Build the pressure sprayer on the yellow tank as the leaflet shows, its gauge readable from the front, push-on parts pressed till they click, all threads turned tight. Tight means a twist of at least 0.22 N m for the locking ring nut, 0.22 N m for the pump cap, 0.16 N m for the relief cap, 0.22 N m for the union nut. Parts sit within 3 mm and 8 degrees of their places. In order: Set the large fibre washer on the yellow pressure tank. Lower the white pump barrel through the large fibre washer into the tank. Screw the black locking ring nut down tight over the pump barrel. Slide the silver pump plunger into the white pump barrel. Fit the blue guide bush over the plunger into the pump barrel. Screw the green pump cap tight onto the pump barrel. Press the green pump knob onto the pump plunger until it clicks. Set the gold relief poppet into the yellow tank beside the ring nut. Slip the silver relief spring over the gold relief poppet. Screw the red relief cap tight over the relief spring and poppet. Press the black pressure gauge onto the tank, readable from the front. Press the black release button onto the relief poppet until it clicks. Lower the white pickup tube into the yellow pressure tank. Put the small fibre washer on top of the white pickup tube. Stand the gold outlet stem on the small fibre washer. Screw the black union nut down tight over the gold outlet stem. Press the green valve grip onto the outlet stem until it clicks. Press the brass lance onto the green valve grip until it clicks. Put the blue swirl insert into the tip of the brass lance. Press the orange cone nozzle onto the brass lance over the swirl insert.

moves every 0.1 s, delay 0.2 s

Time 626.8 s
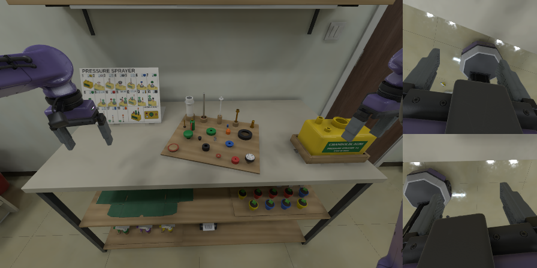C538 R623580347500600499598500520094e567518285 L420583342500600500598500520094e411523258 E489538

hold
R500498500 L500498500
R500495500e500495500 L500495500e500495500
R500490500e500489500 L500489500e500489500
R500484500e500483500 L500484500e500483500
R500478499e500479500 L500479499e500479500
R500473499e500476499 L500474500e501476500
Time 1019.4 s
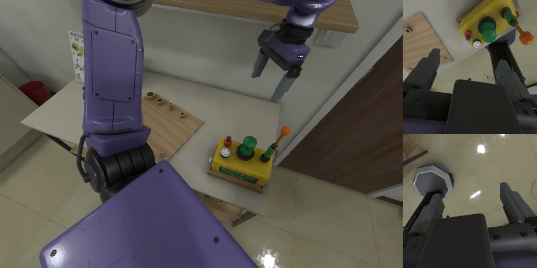C556 R665574188500600500567500426094e583512205 L549581346487599495536500407094e476515324 E548556

hold
hold
hold
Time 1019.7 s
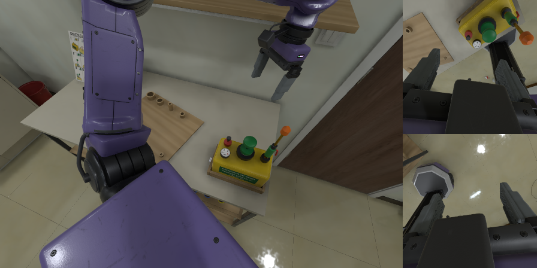C556 R665574188500600500567500426094e583512205 L549581346487599495536500407094e476515324 E548556

done
